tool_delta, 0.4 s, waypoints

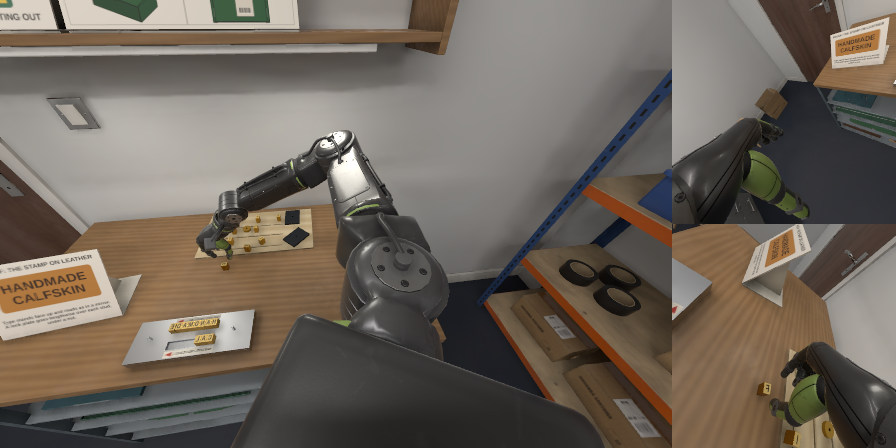R -355 540 448, 2 100 5, -99 1 12, 20, tips 15 22 124, 15 72 125, 7 43 74, -10 40 66, -21 39 59. L -429 214 -302, 0 100 0, 94 0 -34, 96, tips 15 12 123, 21 -106 124, 4 -106 125, -13 -107 122, -28 -104 102. Base. Head -70 42. Camera 599, 0 67 74, 100 0 0

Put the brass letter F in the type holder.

R498502502497505473501t500500500i500500500m500500500r500500500l500500498 L500500500 B500500500
